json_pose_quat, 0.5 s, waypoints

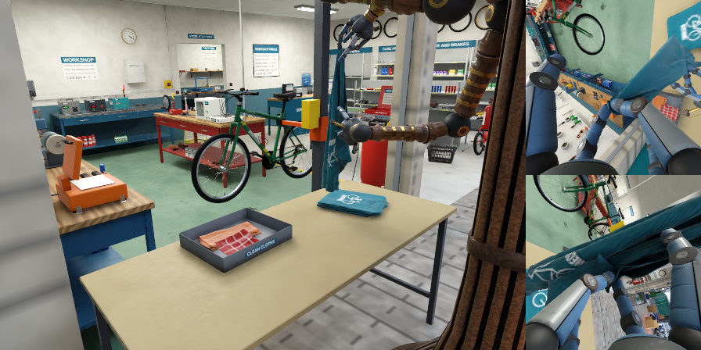R 691 -184 473, 73 -67 -13, -60 -73 33, 0, tips 0 -11 182, 115 0 177, 0 8 183, -115 0 177. L 751 -210 863, 71 6 -71, -52 -63 -57, 1, tips 0 7 178, 115 0 177, 4 -13 179, -115 0 177. Base. Camera -354 1295 789, 72 -63 -29, -66 -75 -3
{"right": {"position": [0.691, -0.184, 0.473], "rotation": [0.337, 0.737, -0.150, 0.566], "gripper": 0.000, "thumb": [0.000, -0.011, 0.182], "index": [0.115, 0.000, 0.177], "middle": [0.000, 0.008, 0.183], "ring": [-0.115, 0.000, 0.177]}, "left": {"position": [0.751, -0.210, 0.863], "rotation": [0.188, -0.840, 0.384, -0.334], "gripper": 0.001, "thumb": [0.000, 0.007, 0.178], "index": [0.115, 0.000, 0.177], "middle": [0.004, -0.013, 0.179], "ring": [-0.115, 0.000, 0.177]}, "base": [0.000, 0.000, 0.000]}

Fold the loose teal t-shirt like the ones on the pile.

{"right": {"position": [0.691, -0.192, 0.485], "rotation": [0.262, 0.742, -0.056, 0.615], "thumb": [0.000, 0.025, 0.155], "middle": [0.000, -0.044, 0.142]}, "left": {"position": [0.757, -0.184, 0.862], "rotation": [0.178, -0.817, 0.432, -0.337], "gripper": 0.000, "thumb": [0.000, -0.021, 0.157], "middle": [0.000, 0.029, 0.145]}}
